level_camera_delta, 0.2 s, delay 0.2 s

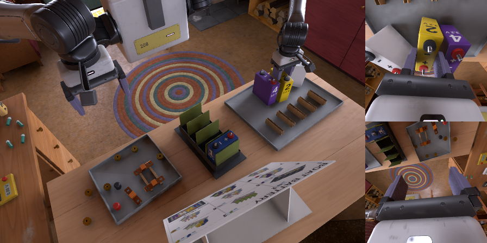R -215 373 371, 0 100 0, -88 0 -48, 94. L 327 678 732, 0 100 0, -94 0 -35, 40. Base. Camera 799, -8 79 61, 100 10 0

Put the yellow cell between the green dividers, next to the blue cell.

R500500500 L500478500500500500490 B500500500
